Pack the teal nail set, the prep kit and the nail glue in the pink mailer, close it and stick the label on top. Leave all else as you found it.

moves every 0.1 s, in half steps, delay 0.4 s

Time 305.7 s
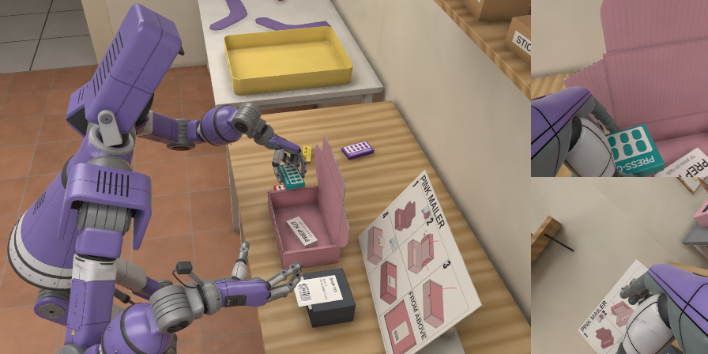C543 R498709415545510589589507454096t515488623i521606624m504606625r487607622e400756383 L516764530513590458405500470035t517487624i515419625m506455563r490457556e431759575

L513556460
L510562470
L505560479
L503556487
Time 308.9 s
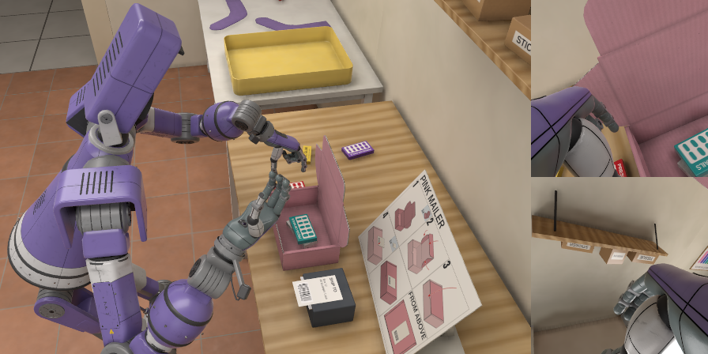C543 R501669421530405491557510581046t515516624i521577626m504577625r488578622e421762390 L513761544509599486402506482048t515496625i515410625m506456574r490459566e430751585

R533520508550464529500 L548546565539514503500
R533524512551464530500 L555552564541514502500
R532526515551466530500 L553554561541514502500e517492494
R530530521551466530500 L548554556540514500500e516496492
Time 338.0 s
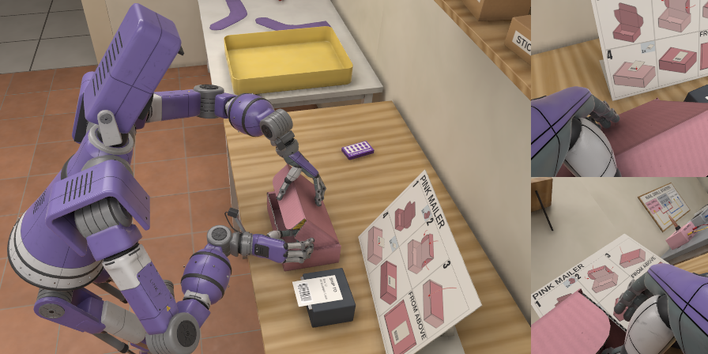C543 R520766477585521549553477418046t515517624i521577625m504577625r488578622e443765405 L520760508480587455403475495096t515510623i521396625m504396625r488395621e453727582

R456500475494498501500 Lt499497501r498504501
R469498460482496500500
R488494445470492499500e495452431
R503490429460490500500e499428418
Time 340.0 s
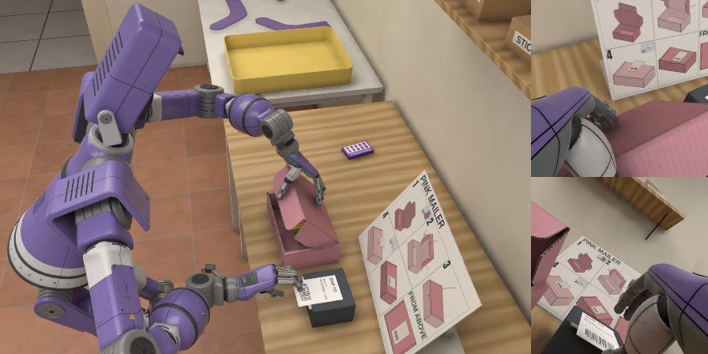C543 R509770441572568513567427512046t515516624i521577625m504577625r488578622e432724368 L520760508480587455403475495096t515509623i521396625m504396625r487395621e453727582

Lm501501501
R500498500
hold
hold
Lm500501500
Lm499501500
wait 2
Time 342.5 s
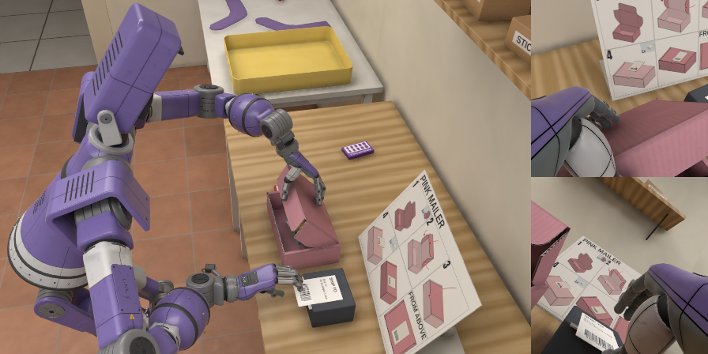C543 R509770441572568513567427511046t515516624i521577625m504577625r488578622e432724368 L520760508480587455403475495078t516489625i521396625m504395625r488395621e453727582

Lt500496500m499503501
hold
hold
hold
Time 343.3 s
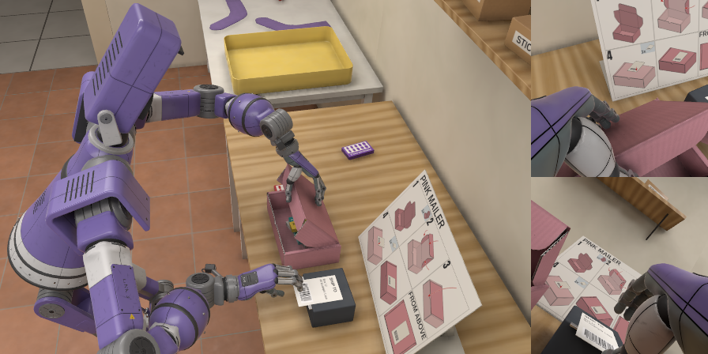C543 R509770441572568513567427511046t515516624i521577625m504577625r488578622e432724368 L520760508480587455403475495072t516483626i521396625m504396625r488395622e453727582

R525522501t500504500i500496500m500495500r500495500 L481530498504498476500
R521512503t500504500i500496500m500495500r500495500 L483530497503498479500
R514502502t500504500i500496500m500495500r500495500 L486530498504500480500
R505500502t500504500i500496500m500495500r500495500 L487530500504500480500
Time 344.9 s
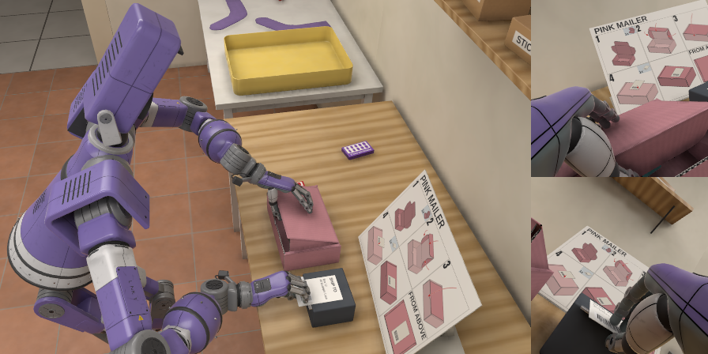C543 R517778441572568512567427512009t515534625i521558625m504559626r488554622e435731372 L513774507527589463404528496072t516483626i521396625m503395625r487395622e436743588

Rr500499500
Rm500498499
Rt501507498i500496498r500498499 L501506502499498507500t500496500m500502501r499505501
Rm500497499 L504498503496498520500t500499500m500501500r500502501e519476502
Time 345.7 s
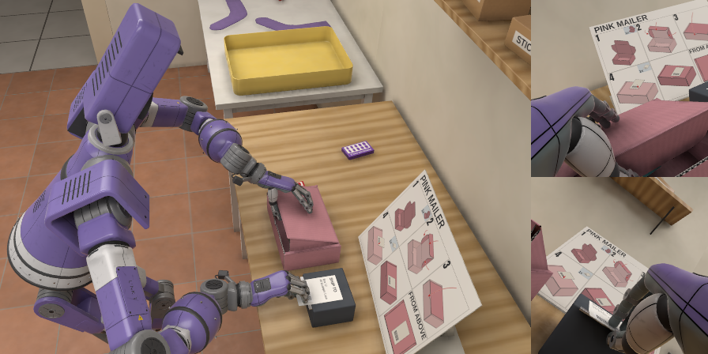C543 R517778441572568512567427512005t515537624i521556625m504557625r487553622e435731372 L513773507523590463403523495074t516484626i521396625m504394625r488394621e438741588

R507494501t501510497m500495498r500496498 Lt500505500
R509490500t501510497i500493497 Lt499517498i500499500m499502501
R510488502t501510497i499493498r500499500 Lt499521496m500503501r499503501
R512486501t501510497i499493498 L498508501499498507500t498519495i500502501r499503502
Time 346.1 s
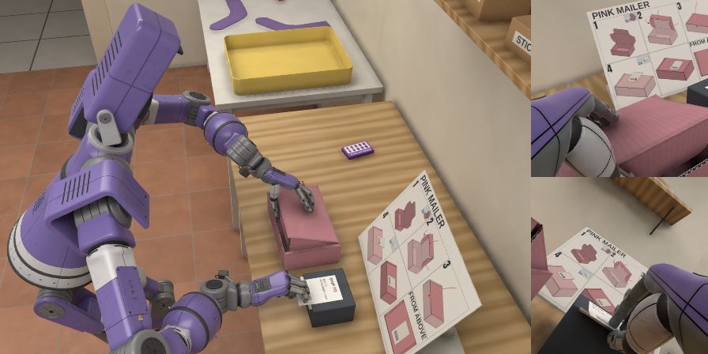C543 R517777441572568512567427512002t515538624i521555625m504556625r488553622e436731372 L513772507514591461401514495082t516490626i521394624m504392625r488391621e440738588

R512482501t501512496i499493497m501498499r500499500 L496510500499498512500t499507499i500502501m500503501r499503502
R512480501t501513496i500492497m501497499r501497499 L493512499496500515500t500499501r498504502
R510476502t501514495i500490496m500496498 L493512499496500515500m499504501r498505501
R510474502m500495498 L495512498497500517500i500501500
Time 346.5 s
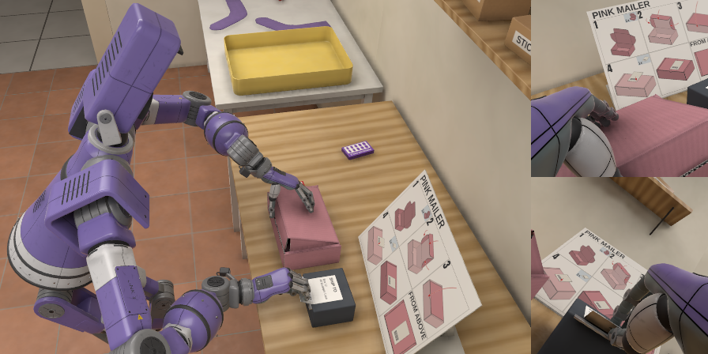C543 R518774442572568512567427512000t515541623i521552624m504553624r487552621e436729371 L513772507514591461401513495096t515511623i521393624m504392625r488391621e440738588

R509470500501500497500t501515494i498488495m500494498 L495514498496500518500m499505500
R507466501t501516493i498487494m501494497 L496514500496500518500m499504500r498506502
R507460501501500497500t501518492m501494497 L496516500496500520500r498508502
R507456501502498495500t502519492i499486494m500493497 L496514500496498518500m500500501r498509503
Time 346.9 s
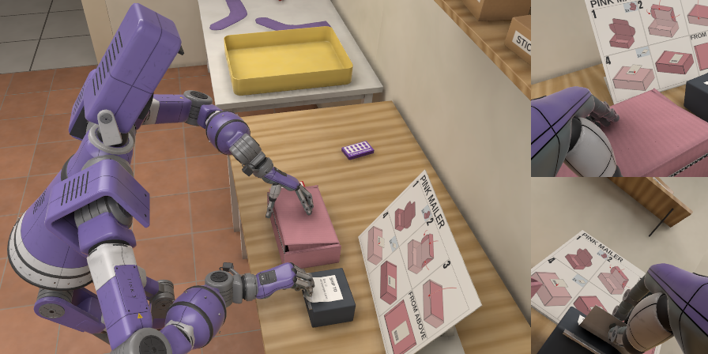C543 R520769442572568512568427512000t515542623i522553625m504554624r488549620e437727371 L512773507505591460400504495096t515511624i521396625m504393625r488391621e441737587

R508454503502498495500 L496516500497498517500m501498500r497510503
R508460512502500495500t503521490i499485493m500493496 L495518498498500514500m501497500r497512504
R507470523500500496500t503522490i500484492m501492496r500499500 L495516498r496513504
R505482538500500496500t503523489i500483492 L495494503498504510500m500497500r496514504
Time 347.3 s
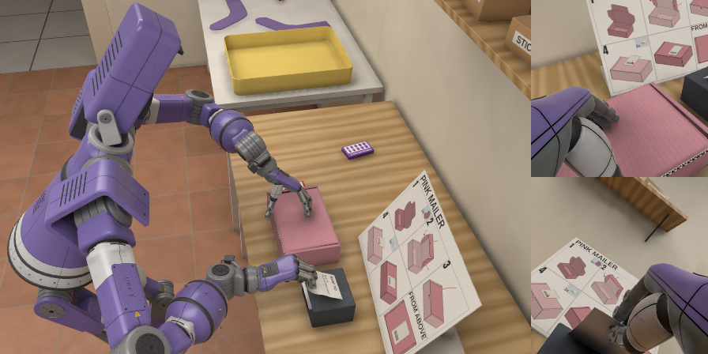C543 R522760442574566513565425511000t515542623i521552625m504553625r488549620e436724370 L511773507498590457400495495096t515510624i521396625m503396625r489388620e443736587

R504490547502500495500t503524488i499483492 L495470507499508507500r496515504e505474511
R502496557502500495500t503525488i499482492m501491496r500499499e533542530 L498462519502514499500m499500500r497511503
R501498560502498495500t504526487i500481491 L502470530504522494500m500501500r501497500
R503498559501498493500 L501486538504530491500r502492498
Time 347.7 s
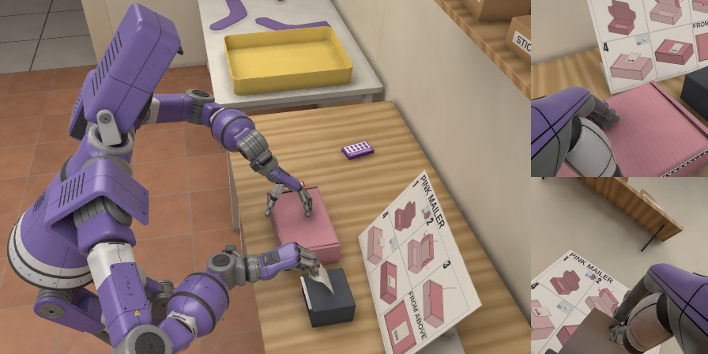C543 R523753447576564513563423511000t515542623i520552625m504553625r488548620e439726371 L511773507494591458400492496096t515510624i521396625m504393626r488393621e444735587

R502500557t504528486i499481490m501491495 L500494540505534488500m500501500r502492498
R503500559500500496500 L503496541506534486500m500502500
R503498559500500496500 L503496541506534486500
R503498559502500495500e530534547 L501498542506534486500r500501500
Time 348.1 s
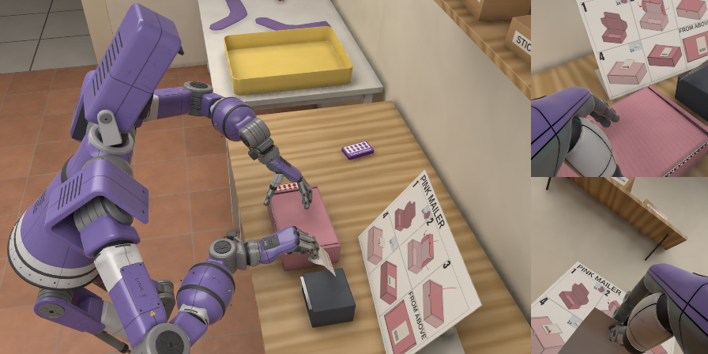C543 R524752460579560515559420510000t515542623i520552625m504552625r488548619e446736379 L511767513491592462401496512096t515510624i521396625m504393626r486398623e441729592

R502500557502500495500 L500498540506534486500
R500498558502498495500 L501498542506534486500
R500500558500498496500 L501498542508534485500
R503498559500500496500 L498498541509534487500
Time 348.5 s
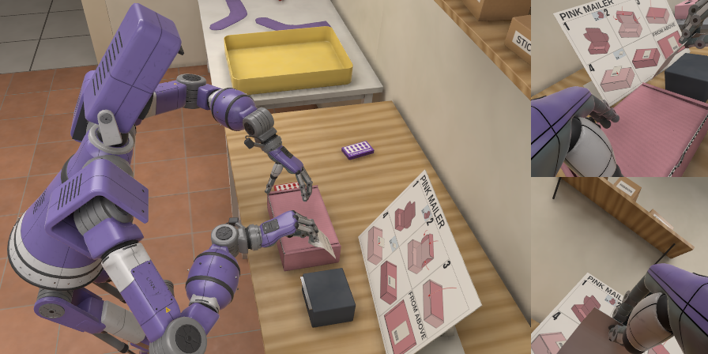C543 R524752473581557515556418510000t515542623i521551625m505552625r488548619e452745389 L511766522493595469407505537096t515510624i521396625m504395626r487394622e436726597

R503498559502500495500e523522555 L499498543507534487500
R503498559502500495500 L501498542506534486500
R501500555500498496500 L500498540508534485500
R498502550501498497500 L500498540509534487500
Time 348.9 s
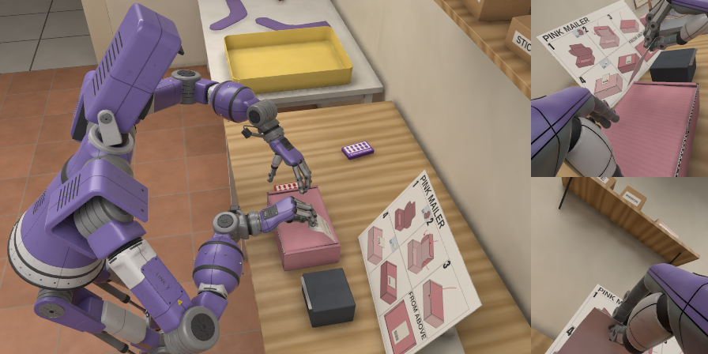C543 R525752486583554515553416510000t515542623i521551625m505552625r488548619e457752401 L511766532496597476421512560096t515510624i521396625m504395626r487395622e433725600

R497504544501500497500 L500498540507534487500
R497508535e508508534 L500498540506534486500
R496510531 L500500540507532487500
R496510527 L499500525505520493500
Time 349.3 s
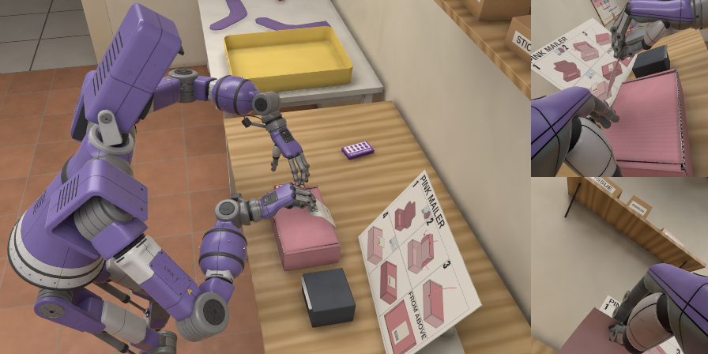C543 R525751498584551516550414509000t515542623i521551625m505552625r488548619e460756413 L511765541501598482441515579096t515510624i521396625m504395626r487395622e431725601

R496512524
R498506514
hold
hold
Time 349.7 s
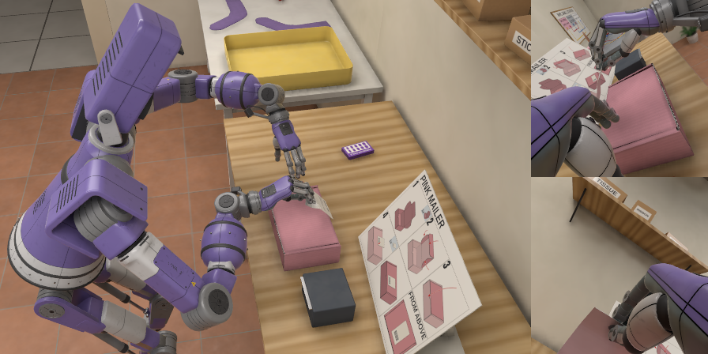C543 R524754506585550516550414509000t515542623i521551625m505552625r488548619e461758420 L511765549506599485461516591096t515510624i521396625m504395626r487395622e432725600

hold
hold
Rm500490494
L499500498
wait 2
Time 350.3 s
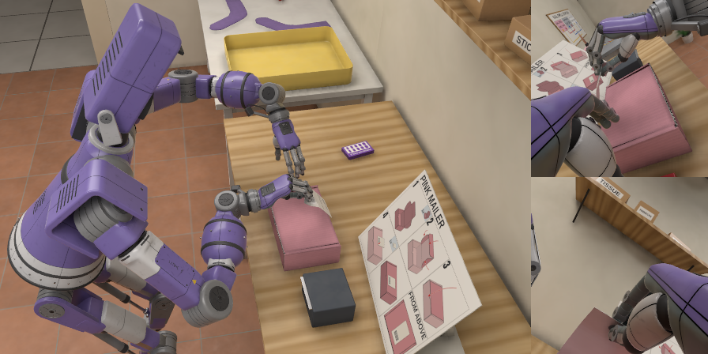C543 R524754507585550516550414509000t515542623i521551625m505552625r488548619e461759422 L511765549506599485460516590096t515510624i521396625m504395626r487395622e432725600

hold
Lt505498501i500497499
Lt533477501i501488495m500492499r500497499
Lt556447488i503473485m500478496r499488496
Lt551422468i505469479m500464486r497472486
Lt514415454i504475479m500468484r496471484
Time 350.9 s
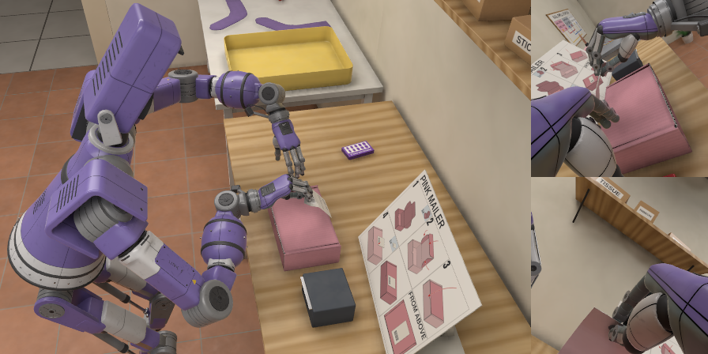C543 R524754507585550516550414509000t515542623i521551625m504552625r488547619e461759422 L511765549506599485460516590096t515510624i521396624m504395626r487395622e432725600

Lt486438463m500480487r496475481
Li501495494m500490491
Lt489490494i501498498m500493492
Rt503527486 Lt492495498
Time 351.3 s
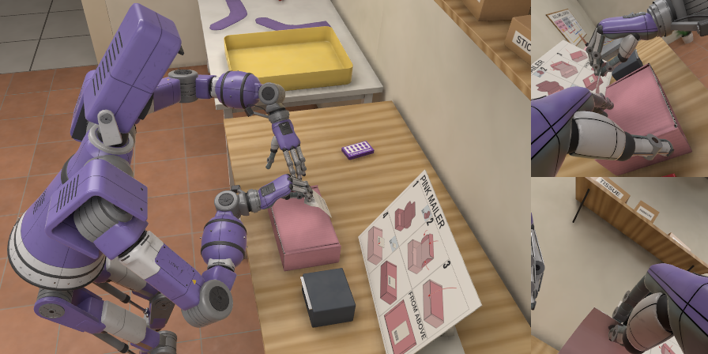C543 R524754507585550516550414509000t515542623i521551625m504552625r488547619e461759422 L511765549506599485460516590065t579445604i525365607m504365617r485374613e432725600

R496508500t503521490i499486493m500492496r500501501 L504502496t495497499
R489524501t502518492i499488494m500493496 L510508488
R482534500t501515494i498490495m500494497 L513512482499502498500
R477534498499500498500t500513495i497491496 L514512479t502500500e515502490
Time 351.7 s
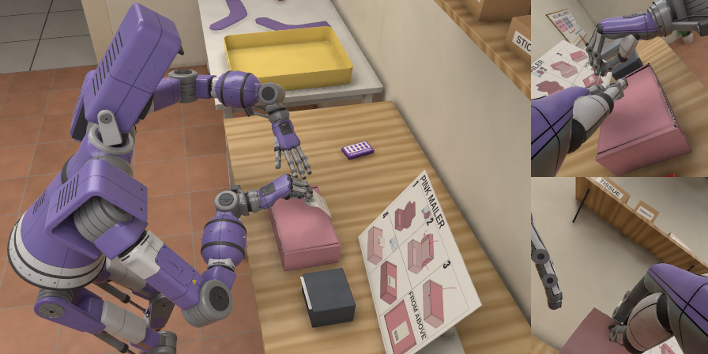C543 R524754507585550516550414509000t515542623i521551625m504552625r488547619e461759422 L511765549506599485460516590031t560399575i527356597m504348603r482356598e432725600

R473532496t500511496i498490496m501495497 L514512479t501500500
R473530496t500510497r499501500e486508494 L515512481t498499500
R475530495t500509497m501496498e487508496 L515512481499500498500t495498500
R473534496i499491496e484510495 L516512479
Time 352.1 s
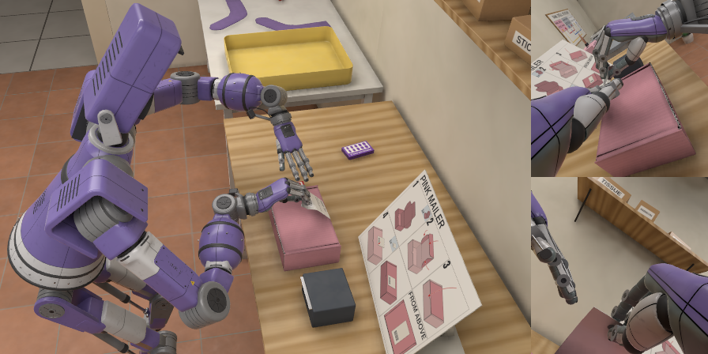C543 R521759507585550516549414509000t516542623i522552625m503552625r488549620e458762421 L513767546506599485461516591029t556396575i527356597m504347601r482355598e435726598

R476532496 L515512481t499500500
R478534496t500509497i499492497 L514512479499502498500t502501500
R485526496 L511524477
R493514499 L507544470
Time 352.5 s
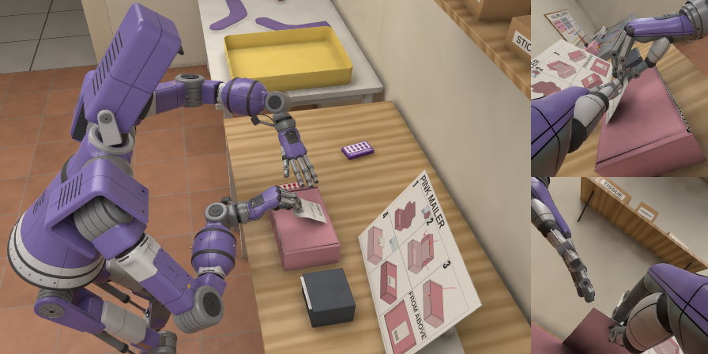C543 R515766506585550516549413510000t515541624i521552625m504552625r488549620e454764420 L517769541507599484462517591029t554395574i527356597m504347601r482355598e438727595

R498504501 L503554470
L501552479
L500548491
L499540498
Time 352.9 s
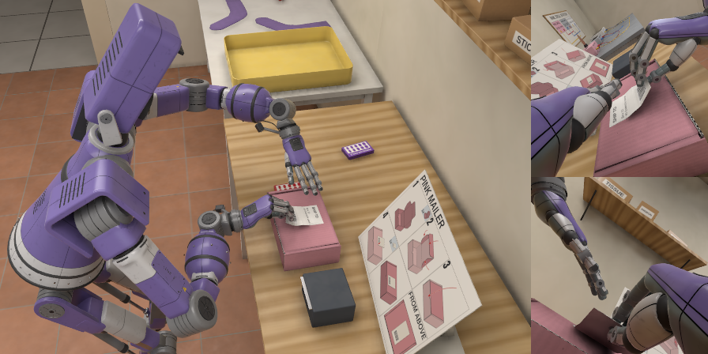C543 R511772505585550516549413509000t515541624i521552625m504552625r487549620e451766419 L520774536507598484462518591029t555396574i527356597m504347601r482355598e441731591

L500534500
L499528498m501501502
L498524501i499503503m500501502
L498520501i499503503m500502502
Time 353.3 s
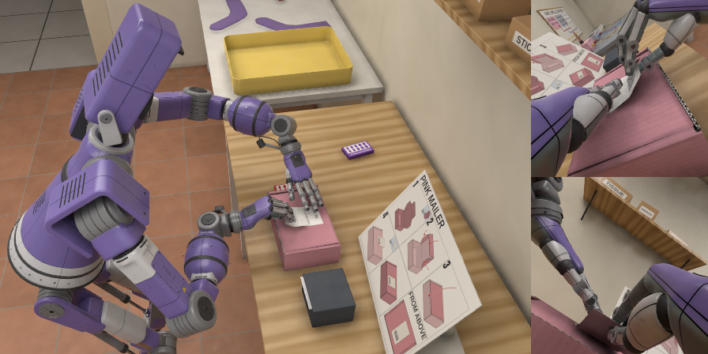C543 R511772505585550516549413510000t515541624i521552625m504552625r487549620e451766419 L520785533507598484462518591029t555396574i527356597m504347601r482355598e442736588

Li500502502m500504505
Li500502502
Lm500506508r501503504
Rt500504498i500496498m500499499 Li500503503m500505506r501504505
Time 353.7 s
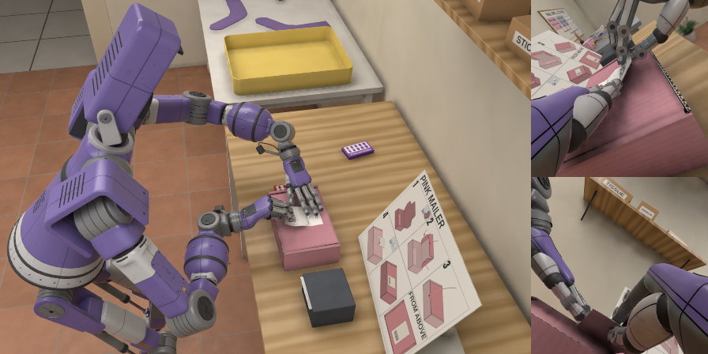C543 R511772505585550516549413510000t515541624i521552625m504552625r487549620e451766419 L520789533509598481463521590032t555396574i527355595m504343597r482353595e441738588

Rt501500500i500499500m500499500 Li499504504m500506508
Rt500499500i500501500m500501500r500501500 Lm500507508
Rt500499500i500502500m500502500r500502500 Lm500508509r500504504
Rt500498500i500503500m500503500r500503500 Li500502503m500507508r500504504
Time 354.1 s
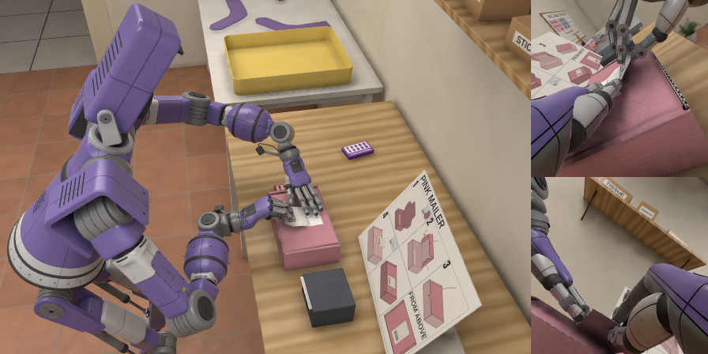C543 R511772505585550516549413510000t515541624i521552625m504552625r487549620e451766419 L520789533510598481463521590032t555396574i527355594m505343597r482353595e441738588

Rt500497500i500503500m500503500r500504500 Lm500509510r500504505
Rt500491500i500509500m500508500r500509500 Li500503504r500504505
Rt500490500m500508500r500510501 Lm499510511r500505505
Rt500491500m500506501r500508501 Lm499510511r500504504
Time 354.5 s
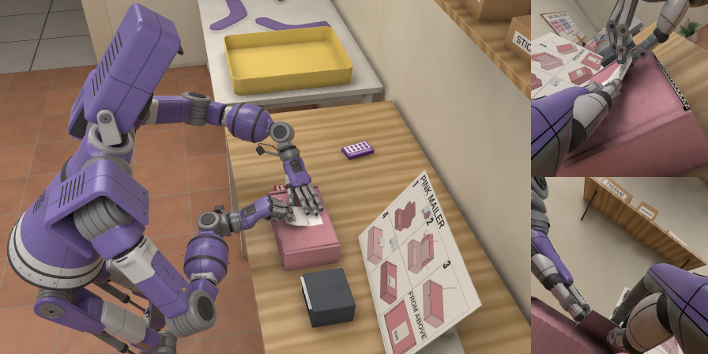C543 R511772505585550516549413510000t515539624i521554625m504554625r487551620e451766419 L520789532510598481463522590031t555396574i527356595m505344598r482354596e441738588

Rt499494500 Li499503504m499510511r500504505
Ri500501500 Lm499511512
Rr500501500 Lr500504505
Rt499500500 Li500504503r500505504
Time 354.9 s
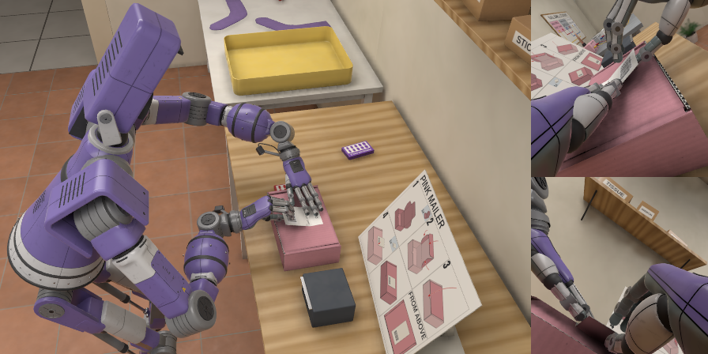C543 R511772505585550516549413510017t516530624i521562625m504562625r487561621e451766419 L520788532510598480463522590031t555396574i527356596m505345599r482355597e441738588

Rt499501500 Li500504504r500505505
Rt499502500 Li500502502r500503503
R490500498t499503500 Li500502502m500511511
R475498495
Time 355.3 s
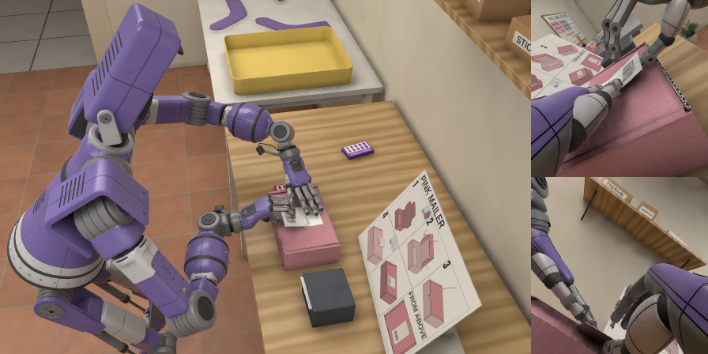C543 R511772505585550516549413510023t515526624i521563625m504563625r487563621e451766419 L520788532510597480463522590030t555396574i526357597m504345600r482355598e441738588

R462496492t499502499 Lr500503503
R458494492t500502500e487506491 Lm498512512
R473498496e493504495
R490500498e497502499
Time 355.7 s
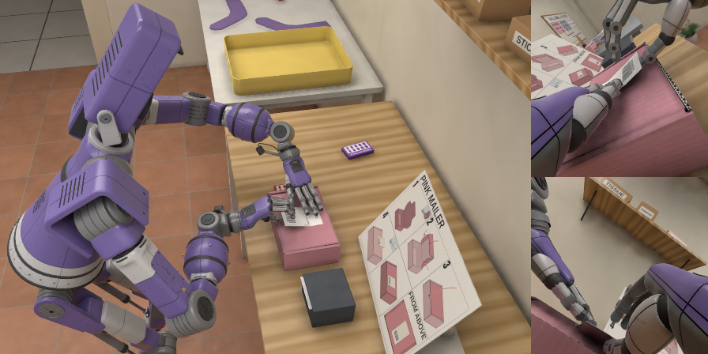C543 R510772505585550516549413509020t515528625i521563625m504563625r487564621e450766419 L520788532510597480463522590030t555396574i527357597m506345601r483356598e441738588

Lm498513512
hold
hold
Lm498513513
